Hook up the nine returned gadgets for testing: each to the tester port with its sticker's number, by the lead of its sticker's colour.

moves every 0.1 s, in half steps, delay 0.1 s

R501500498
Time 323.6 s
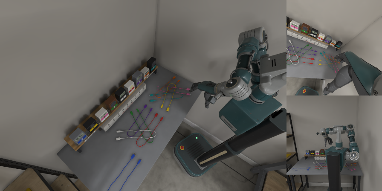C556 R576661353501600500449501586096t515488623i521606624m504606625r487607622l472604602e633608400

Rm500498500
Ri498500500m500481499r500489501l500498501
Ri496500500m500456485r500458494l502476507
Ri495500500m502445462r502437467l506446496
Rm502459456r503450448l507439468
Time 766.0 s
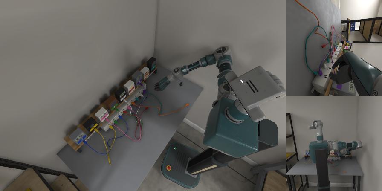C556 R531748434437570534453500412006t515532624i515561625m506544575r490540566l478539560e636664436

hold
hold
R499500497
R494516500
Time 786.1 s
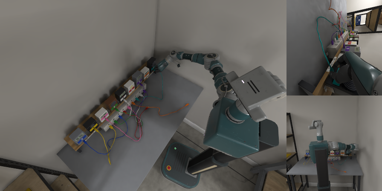C556 R534749486443574535451504413000t516536624i517557626m507545563r490543556l478542551e620679436

R491496507499502504500
R488498504510502496500
R487502506516502491500
R489500506508502497500
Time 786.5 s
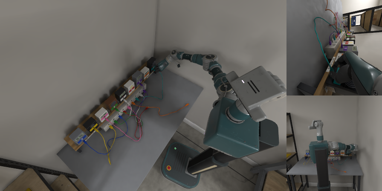C556 R534749486443574536451504413000t516536624i517557626m507545563r490543556l478542551e620678437

R488498508499502504500t502531485
hold
hold
hold
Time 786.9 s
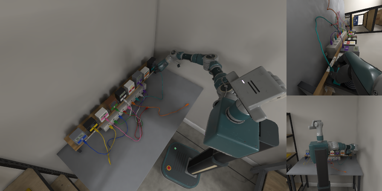C556 R534749486443574536451504413000t516536624i517557626m507545563r490543556l478542551e620678437

R493500497500500500500
R491498496
R489498496
R490496494501502503500
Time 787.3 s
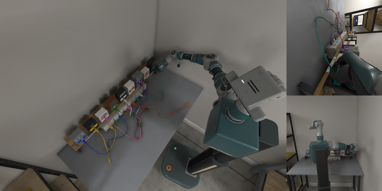C556 R534749486443574535451504413000t517536624i517557626m507545563r490543556l478542551e621678437

R490498494
hold
hold
hold
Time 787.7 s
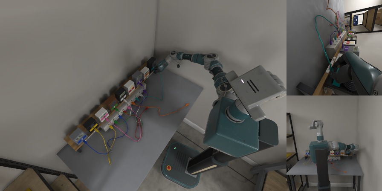C556 R533749485443574536450504413000t518536624i516557626m507545563r490543556l478542551e621678437

hold
R491498501
R490498504
R489500506496500505500
R491500507493500506500
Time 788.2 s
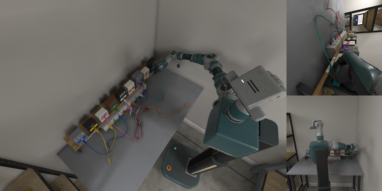C556 R533749486443574536450503413000t518536624i516557626m507545563r490543556l478542551e620679437

R488500504504500500500
R486500503514500493500
R487496506503500499500
R488496508490500509500
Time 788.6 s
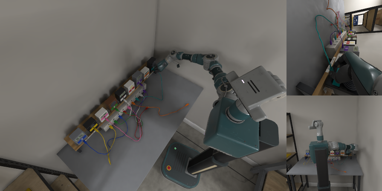C556 R533749486444574537451506413000t519536624i516557626m507545563r490543556l478542551e620678437

R489502506499500502500
R487504506514502491500
R488498504516502491500
R491492507507502499500t498531485i506466481
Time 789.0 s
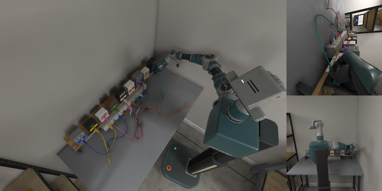C556 R532749486445574538451508413000t519536624i516557626m507545563r490543556l478542551e620677437

R490496509492500510500
R490500509483500515500
R490496509492502510500t500531485
R489494506504502500500
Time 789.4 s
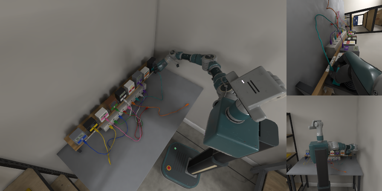C556 R532749486441574533451500413000t519537624i517558626m507545563r490543556l478542551e617680436

R489494506508502497500
R488496508
hold
hold
